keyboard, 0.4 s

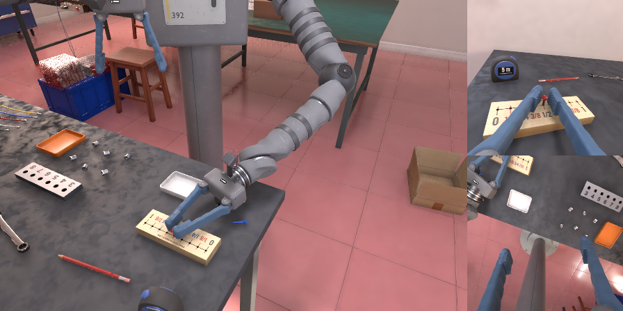R -232 275 697, 0 100 0, -100 0 -6, 124. L -120 518 436, -72 15 -68, -69 0 72, 11. Camera 562, 0 61 80, 100 0 0

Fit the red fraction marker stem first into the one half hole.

L> z29
